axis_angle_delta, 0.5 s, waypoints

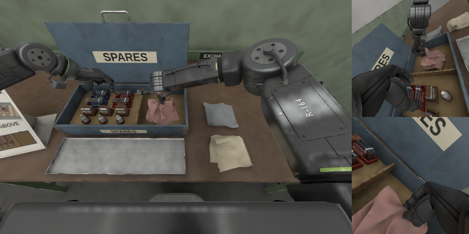R 557 66 67, -5 0 -100, 100 -1 -5, 0, tips 11 23 104, 19 35 103, 5 35 104, -9 36 47, -18 35 43. L 500 281 179, 0 0 -100, -64 77 0, 40, tips 13 -13 104, 20 -66 105, 5 -66 105, -8 -34 55, -18 -33 50. Base. Head 0 55. Camera 126 2 547, 57 0 -82, 0 -100 0

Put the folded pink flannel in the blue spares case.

right position: 3.1 0.0 -3.1; rotation: 0.23 -0.97 0.11 0.7; thumb: 0.6 3.5 -1.6; index: -0.6 -1.3 -0.8; middle: -0.2 -1.3 -1.0; ring: 0.0 -0.1 0.0; little: 0.0 0.0 0.0
left position: 0.0 0.0 0.0; gripper: 4.1; thumb: 0.0 0.1 0.0; index: 0.0 0.0 0.0; middle: 0.0 0.0 0.0; ring: 0.0 0.0 -0.1; little: 0.0 0.0 0.0
base: 0.0 0.0 0.0
